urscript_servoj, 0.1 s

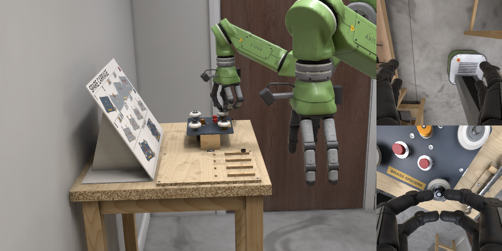R joints 23 14 12 89 115 154 153, 485 -371 902, 0 0 -100, 48 -88 0, 13, tips 18 -15 131, 18 14 131, -18 8 128, -18 -8 129. L joints 29 -36 90 64 73 -162 134, 386 363 1009, 0 0 -100, 0 -100 0, 126, tips 18 74 147, 18 -74 147, -18 -74 147, -18 74 147. Torso joints 771. Base. Camera 584 1164 1336, 2 -95 -30, -100 -1 -5
servoj([0.4058, 0.2526, 0.2016, 1.5515, 2.0038, 2.6880, 2.6637]) # right
rq_move(229) # right
set_thumb([0.018, -0.015, 0.131]) # right
set_index([0.018, 0.014, 0.131]) # right
set_middle([-0.018, 0.008, 0.128]) # right
set_ring([-0.018, -0.008, 0.129]) # right
servoj([0.4995, -0.6245, 1.5697, 1.1095, 1.2694, -2.8338, 2.3403]) # left
rq_move(0) # left
set_thumb([0.018, 0.074, 0.147]) # left
set_index([0.018, -0.074, 0.147]) # left
set_middle([-0.018, -0.074, 0.147]) # left
set_ring([-0.018, 0.074, 0.147]) # left
set_torso([0.771])
set_base([0.000, 0.000, 0.0000])

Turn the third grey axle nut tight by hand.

servoj([0.3947, 0.2145, 0.2882, 1.5264, 1.9477, 2.7515, 2.4154]) # right
rq_move(212) # right
set_thumb([0.018, -0.018, 0.131]) # right
set_index([0.018, 0.018, 0.131]) # right
set_middle([-0.018, 0.015, 0.129]) # right
set_ring([-0.018, -0.015, 0.130]) # right
servoj([0.5006, -0.6256, 1.5700, 1.1106, 1.2699, -2.8340, 2.3396]) # left
set_base([0.000, 0.000, 0.0001])
